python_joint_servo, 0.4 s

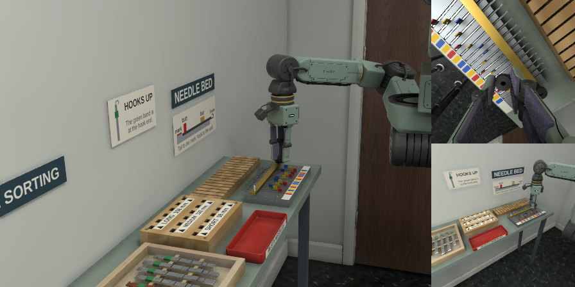R joints 84 103 -71 124 -69 98 -6, 574 -120 82, 0 0 -100, 77 -64 0, 23. Torso joints 578. Base. Camera 220 1232 523, 37 -89 -28, -93 -37 -3
arm.servo_j([1.463, 1.794, -1.242, 2.172, -1.201, 1.709, -0.108])
arm.gripper.move(0.023)
torso.move(0.578)
base.move(0.000, 0.000, 0.000)

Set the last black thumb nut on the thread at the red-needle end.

arm.servo_j([1.322, 1.776, -1.231, 2.186, -1.204, 1.718, -0.821])
arm.gripper.move(0.000)
